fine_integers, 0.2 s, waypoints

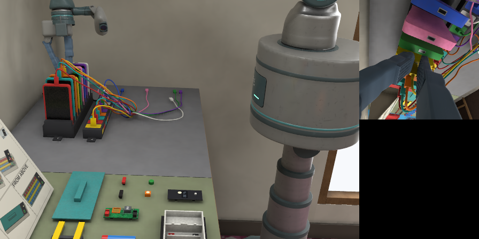R 742 -29 165, -8 28 -96, -99 -10 6, 10. Base. Camera 444 1160 539, -4 -91 -40, -100 2 4
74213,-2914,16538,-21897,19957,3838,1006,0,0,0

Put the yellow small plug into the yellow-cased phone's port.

74076,-2766,15444,-21928,20006,3858,0,-2,3,-1
